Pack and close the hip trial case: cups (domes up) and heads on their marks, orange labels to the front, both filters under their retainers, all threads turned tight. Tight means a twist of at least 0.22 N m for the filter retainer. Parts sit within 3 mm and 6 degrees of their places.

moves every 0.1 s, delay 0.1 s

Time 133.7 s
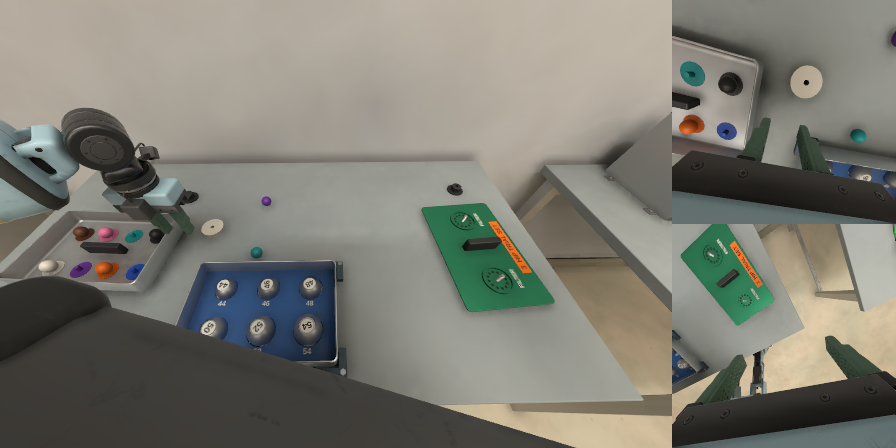C551 R616535277499600500597501476110e631497203 L417598323499600499600501499038e361543268

L561499493
L560502492
L557504493e533507538
L543508495
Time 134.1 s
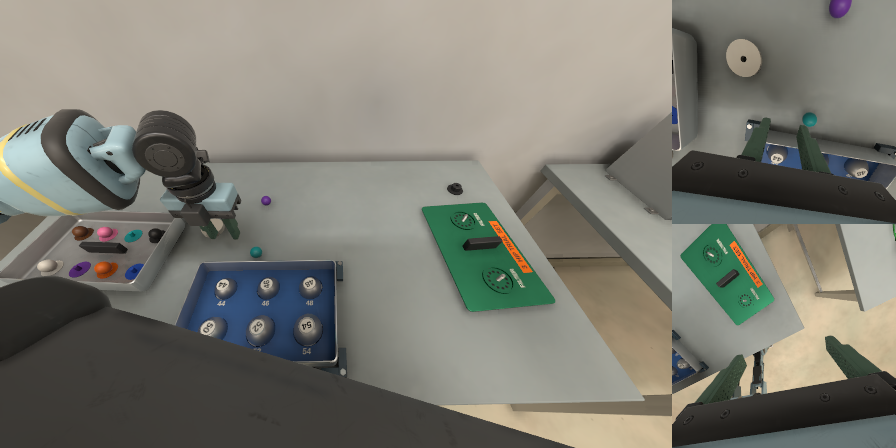C551 R616535277499600500597501476110e631497203 L444599320499600499600501499038e372548286

L523513497
L508513499
L502506500
hold
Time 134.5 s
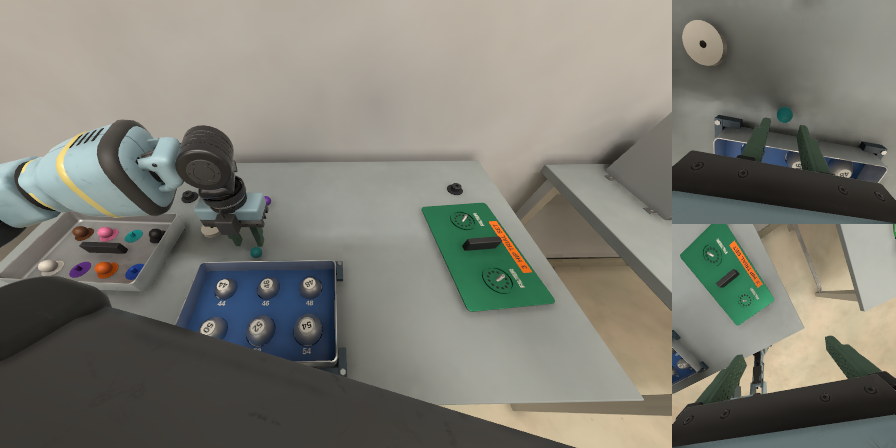C551 R616535277499600500597501476110e631497204 L453603319500600499600500499038e381550294

hold
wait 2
L499500500
hold
L499500500
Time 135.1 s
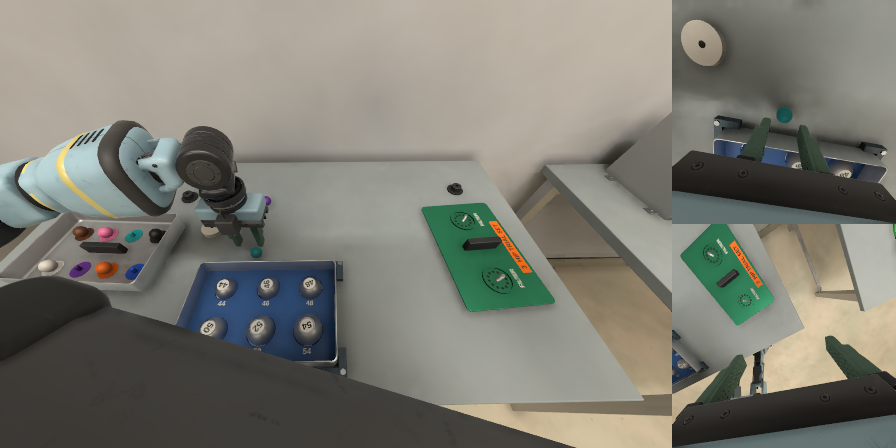C551 R616535277499600501597501476110e631497204 L453603319500600499600500499038e380550294

hold
hold
hold
L500506500
L501513500
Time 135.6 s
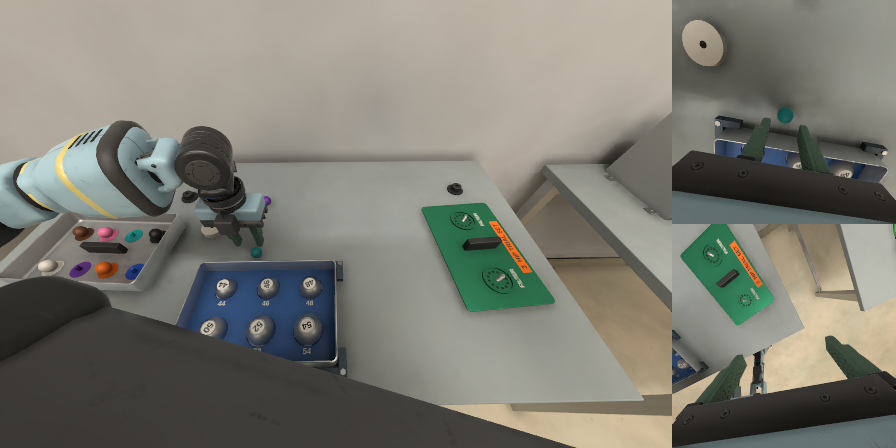C551 R616535277499600501597501476110e631497204 L453604319500600499600500499038e380550294

L501521501
L501526502
L500522501
L500514500
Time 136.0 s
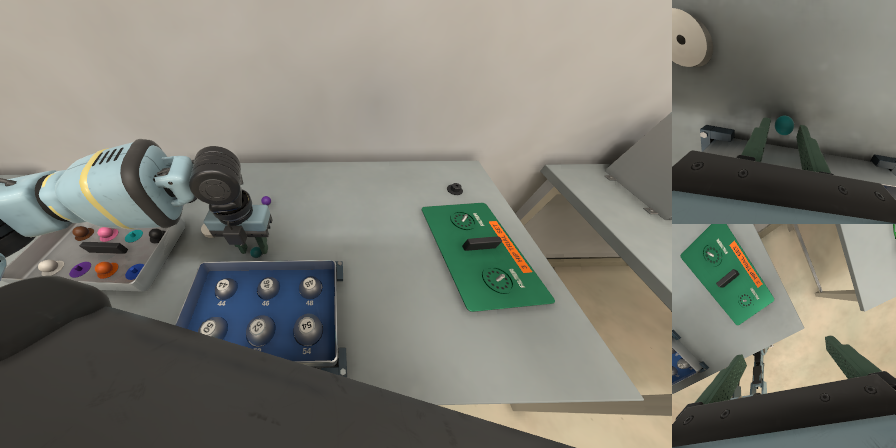C551 R616535277499600501597501476110e631497203 L453613319500600499600500499038e381554294

L500507500
hold
hold
L500500500500500500462
hold
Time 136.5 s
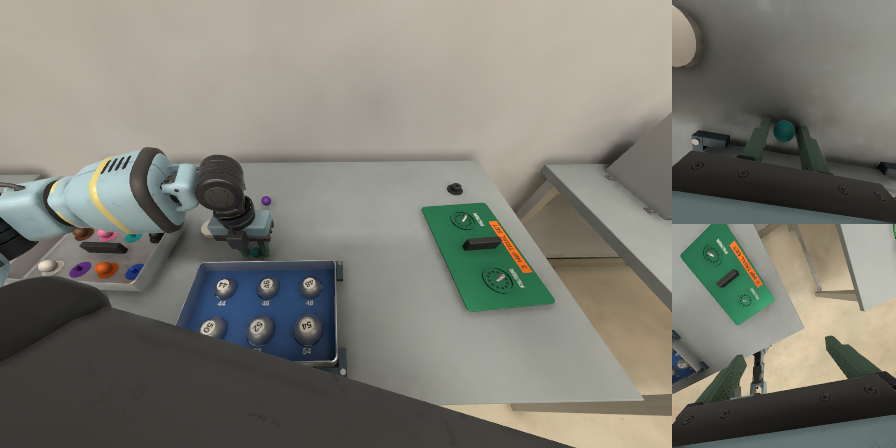C551 R616535277499600501597501476110e631497204 L453616320500600499600500499038e381555293

hold
hold
hold
hold
L499492500
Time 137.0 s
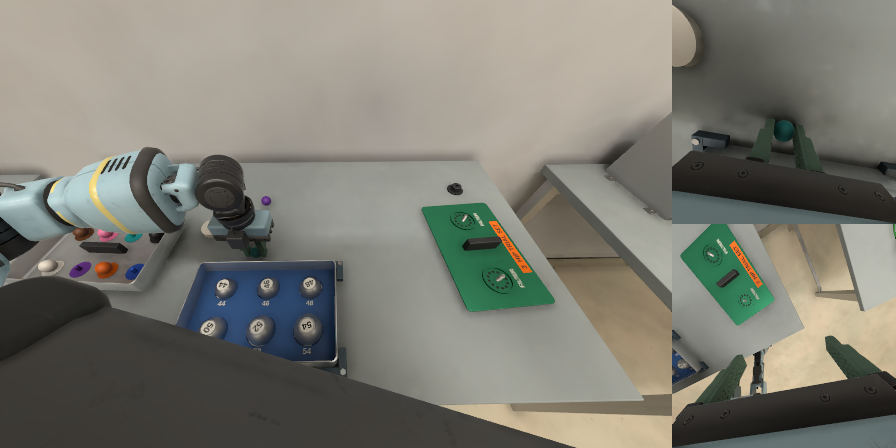C551 R616535277499600501597501476110e631497204 L453616320500600499600500499026e381555293

L497483500
L490471501
L479464503
L463470505
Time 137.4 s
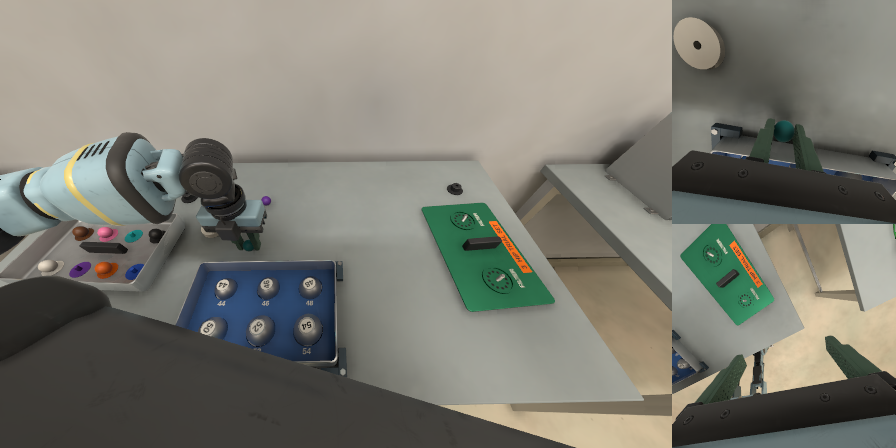C551 R616535277499600500597501476110e631497203 L450606320500600499600500499026e379553292

L450483507
L443492509
L442498509
L441500509
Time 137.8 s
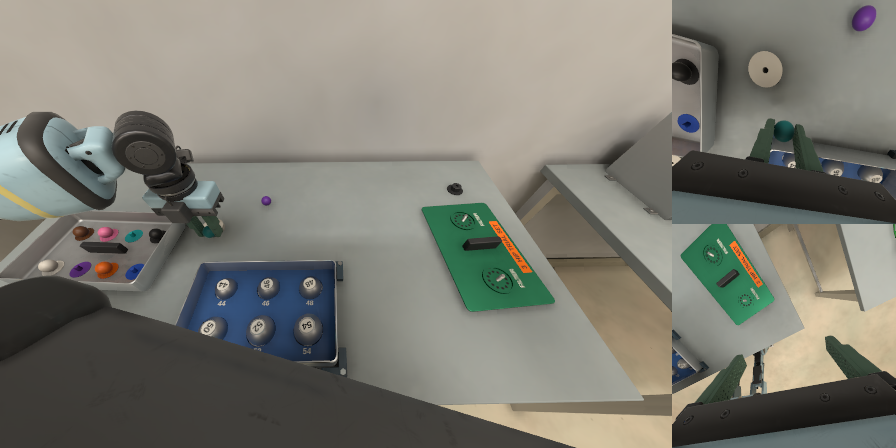C551 R616535277499600501597501476110e631497204 L428599323500600499600500499026e368547280

L442501509500500500500
L442500509
L442500509
L442500509
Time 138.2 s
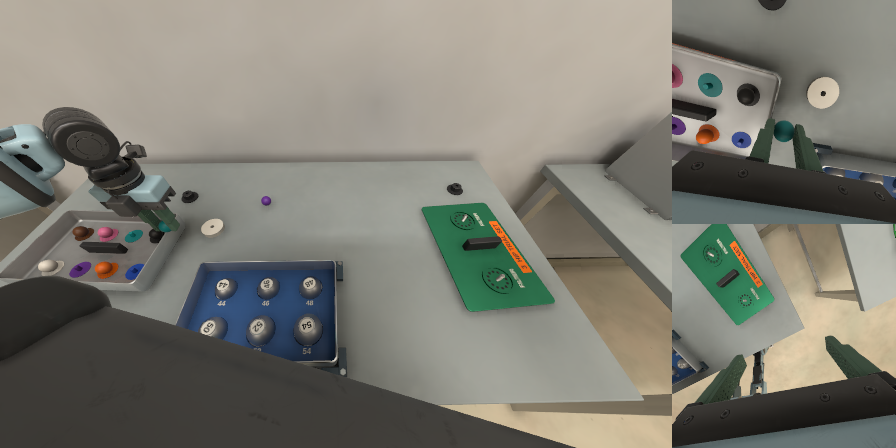C551 R616535277499600501597501476110e631497204 L402599327500600499600500499026e360542265

L444501509
L446503509
L453506507
L470510505
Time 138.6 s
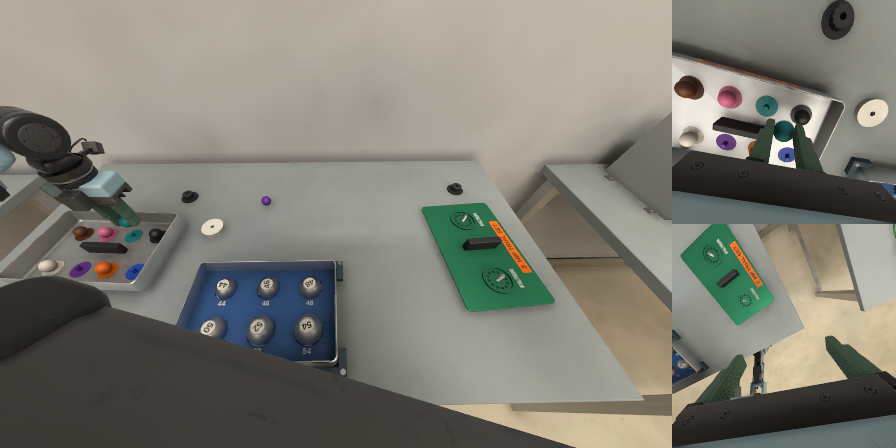C551 R616535277499600501597501476110e631497204 L378600331500600499600500500026e357540258

L488513502
L497509501
L500504500
hold
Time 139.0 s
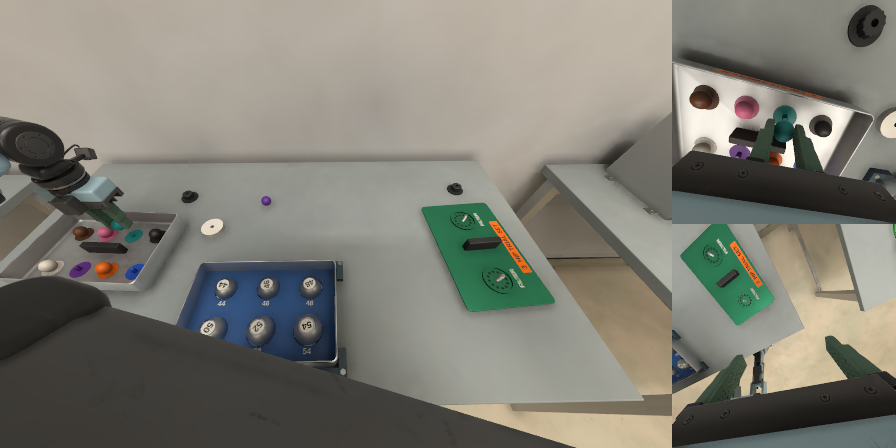C551 R616535277499600501597501476110e631497203 L373604332500600499600500499026e357540257

hold
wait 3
L501500500
hold
hold
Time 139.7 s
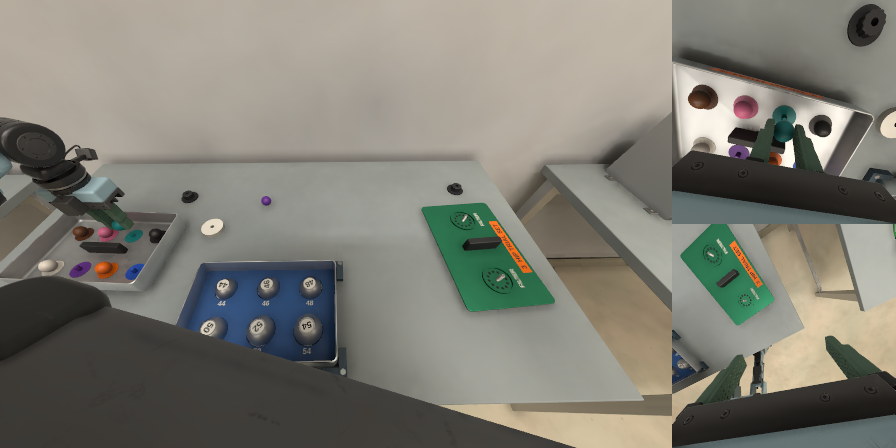C551 R616535277499600501597501476110e631497204 L373605332500600499600500499026e357540257

hold
L500505500
L500511500
L500515501
L500515501
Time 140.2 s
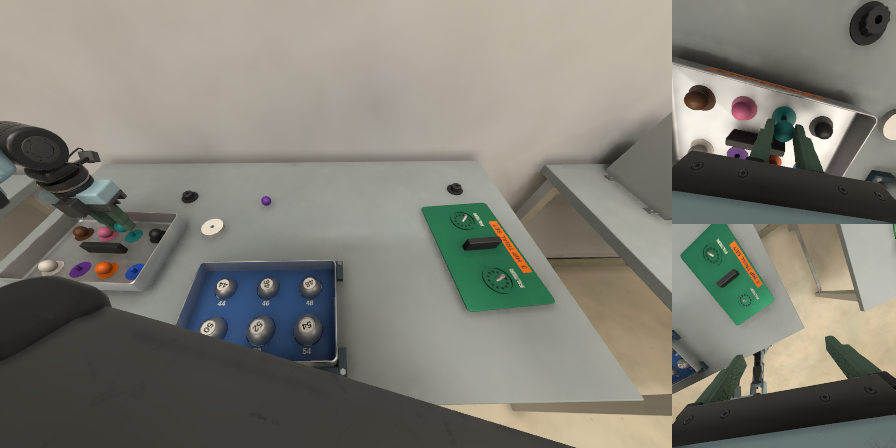C551 R616535277499600501597501476110e631497204 L373607332500600499600500499026e357540257

L500513500
L500510500
L500505500
hold
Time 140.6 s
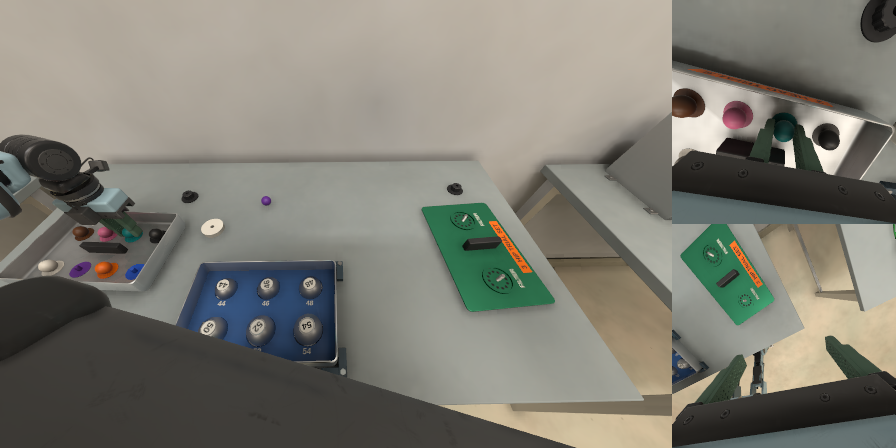C551 R616535277499600501597501476110e631497204 L373613332500600499600500499026e357541258

L500500500
hold
L500500500500500500510
L500500500500500500509
hold
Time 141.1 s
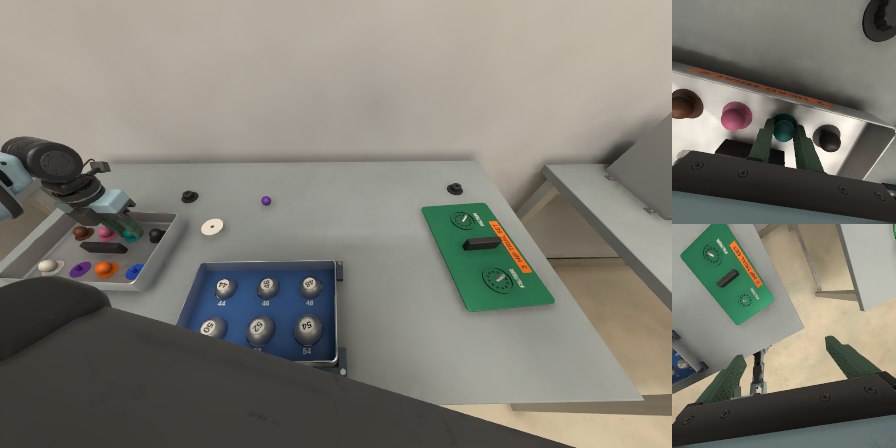C551 R616535277499600501597501476110e631497204 L373613332500600499600500499034e357541258

hold
L500499500
L500492500
L501483500
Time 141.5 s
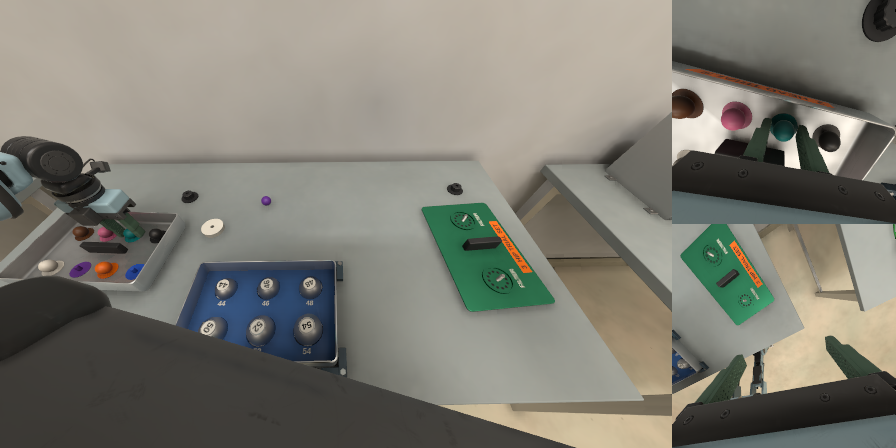C551 R616535277499600501597501476110e631497204 L373612332500600499600500499035e357541258

L506470502
L515462506
L533473513
L548490519
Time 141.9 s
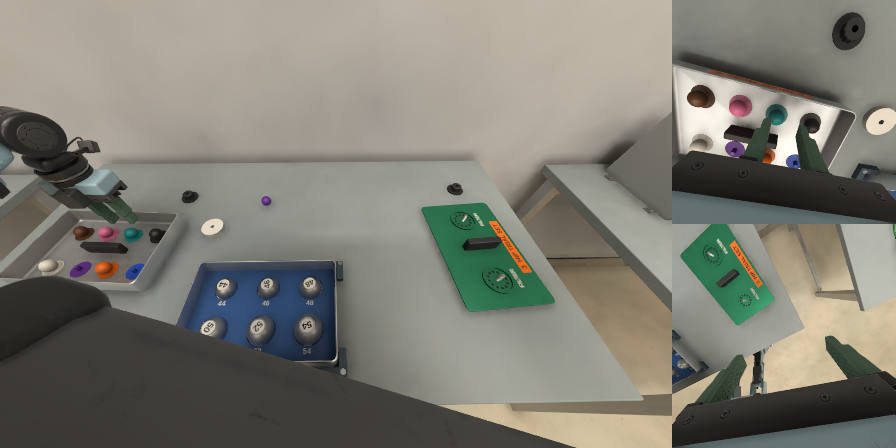C551 R616535277499600501597501476110e631497204 L378599334500600500600500500035e357540259

L556499523
L558500523499500500503
L557500522e525511541
L556500522
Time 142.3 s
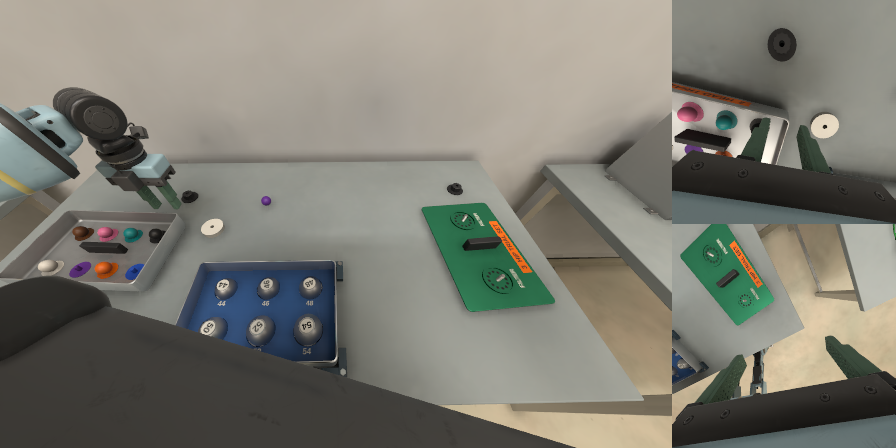C551 R616535277499600500597501476110e631497204 L402598343500600498600500499038e364546274

L556500523
L556501522
L557500522
L556500522
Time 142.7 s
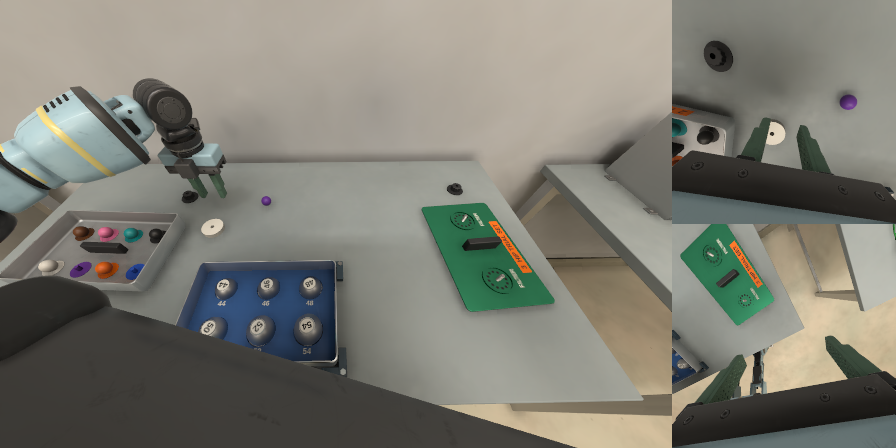C551 R616535277499600500597501476110e631497204 L426599353500600498600500499038e378551291

L554502521e542504530
L547505519e538501524
L529510512
L512514505
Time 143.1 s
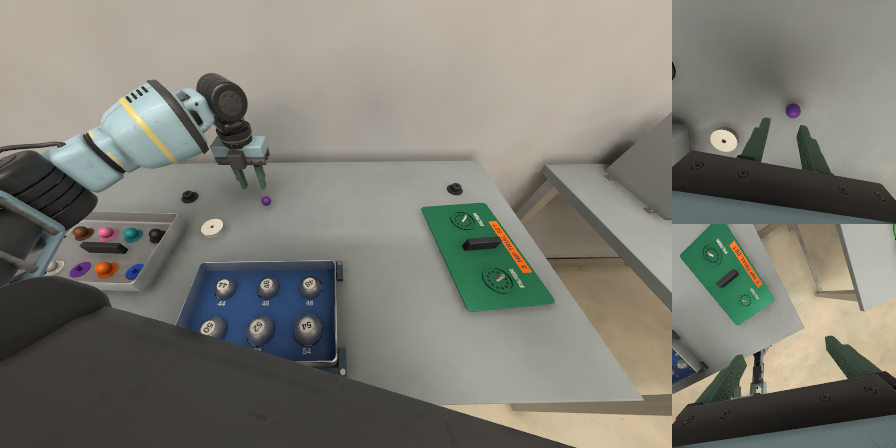C551 R616535277499600500597501476110e630497203 L448600362500600498600500499038e396553305

L503510501
hold
L500500500
hold
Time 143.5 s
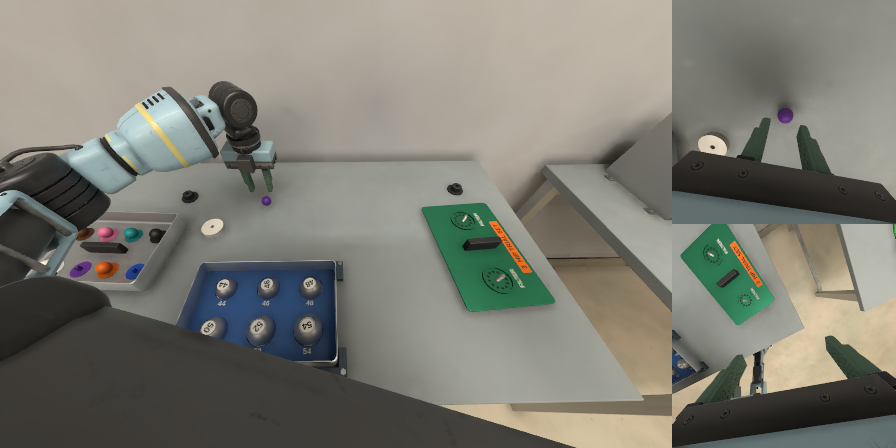C551 R616535277499600501597501476110e631497204 L450603363500600499600500499038e399554306

hold
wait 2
L499501500
hold
hold
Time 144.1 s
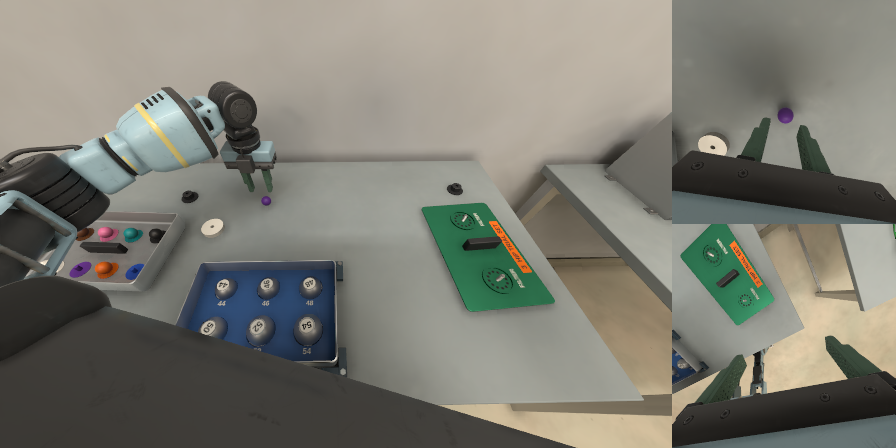C551 R616535277499600501597501476110e631497204 L450604363500600499600500499038e398554306

hold
L500505500
L501512500
L502521500
L502526500
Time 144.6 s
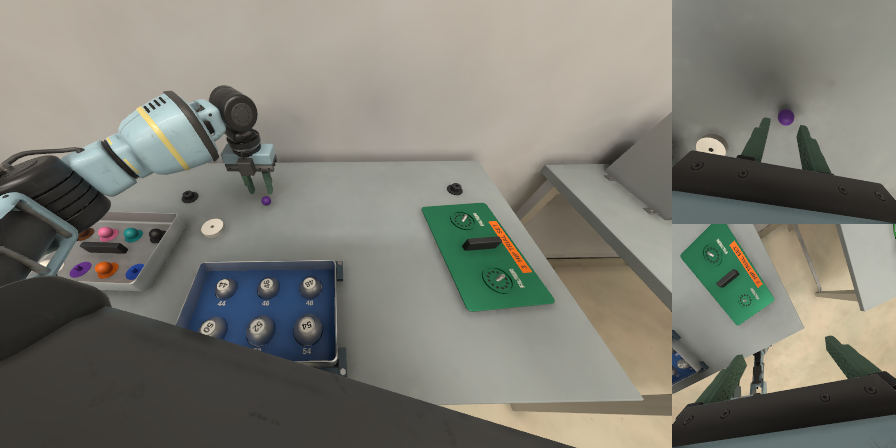C551 R616535277499600501597501476110e631497204 L450606363500600498600500499038e399555306

L501522500
L501513500501500500500
L500507500
hold
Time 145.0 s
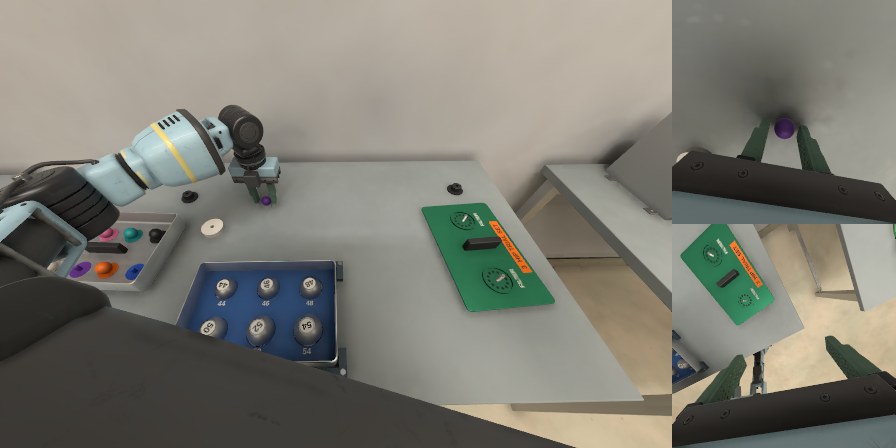C551 R616535277499600501597501476110e631497203 L450615363500600499600500499038e399559305

hold
L500499500500500500462
hold
hold
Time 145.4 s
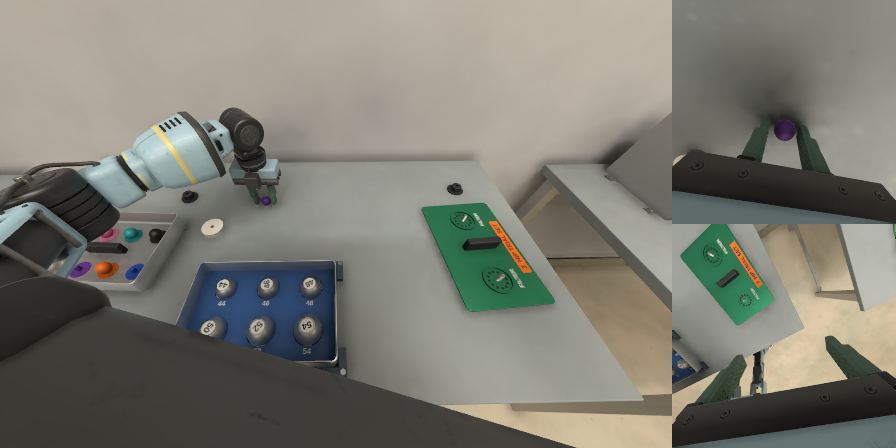C551 R616535277499600501597501476110e631497204 L450616363500600499600500499030e399560305

hold
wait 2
L500493500
L498483498
L490471494
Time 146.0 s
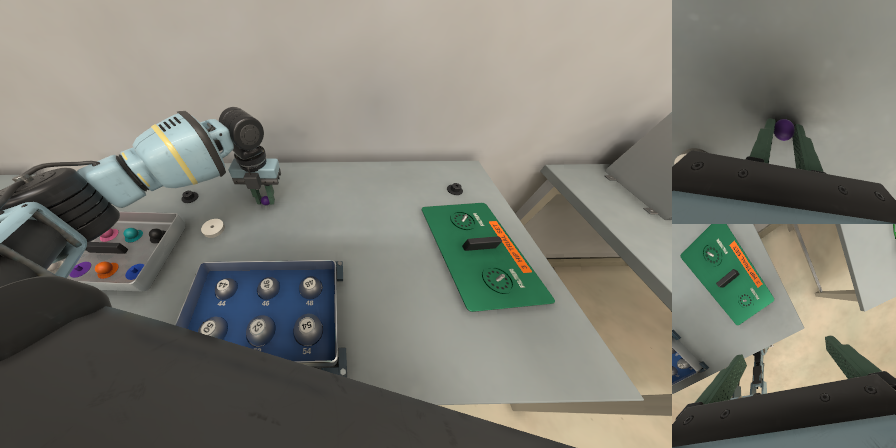C551 R616535277499600500597501476110e631497203 L450614363500600499600500499026e399559305

L480464488e479482492
L466470481
L455483474
L449494471
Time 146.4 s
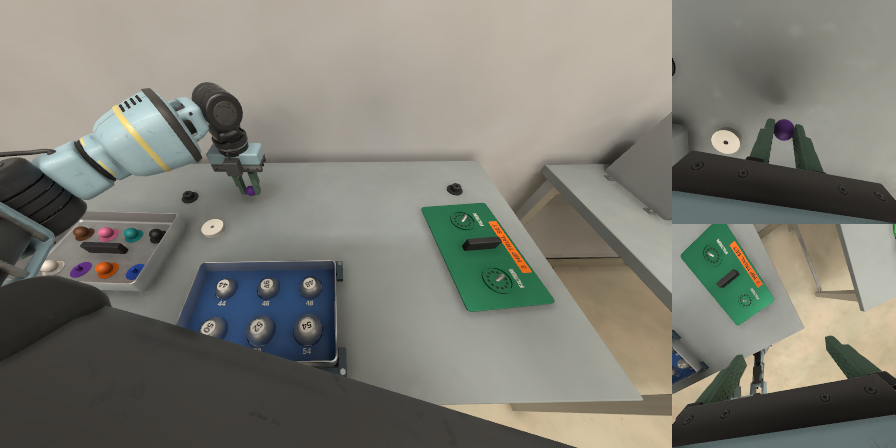C551 R616535278499600501597501476110e631497204 L442601358500600500600500500026e390553301

L448498471
L449500471
L449500470
L449500471
